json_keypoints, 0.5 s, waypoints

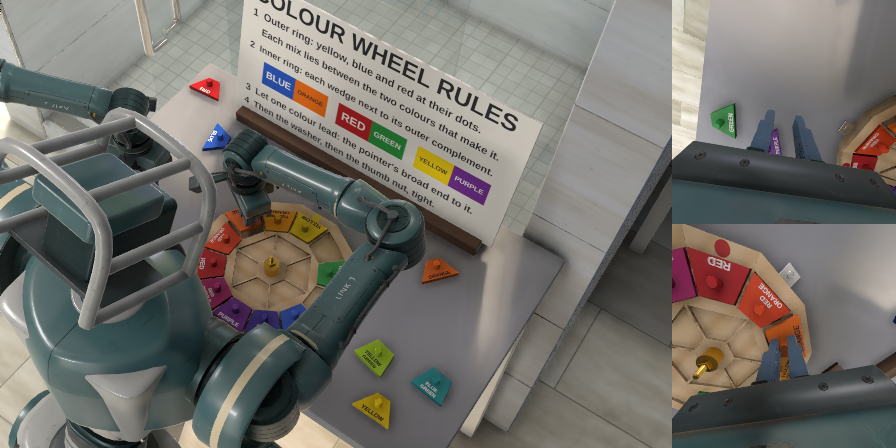R 393 75 54, 4 9 -100, 50 86 10, 12. L 335 268 60, 0 0 -100, 17 -99 0, 27. Base. Camera -296 -528 1401, 47 28 -83, 56 -83 4
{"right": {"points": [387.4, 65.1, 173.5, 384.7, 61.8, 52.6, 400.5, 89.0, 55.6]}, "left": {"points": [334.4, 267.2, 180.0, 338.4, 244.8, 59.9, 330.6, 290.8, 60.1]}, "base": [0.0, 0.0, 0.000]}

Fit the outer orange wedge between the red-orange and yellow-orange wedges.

{"right": {"points": [386.8, 63.8, 161.0, 385.2, 59.9, 40.3, 399.0, 83.7, 42.5]}, "base": [-0.1, 0.0, 0.000]}
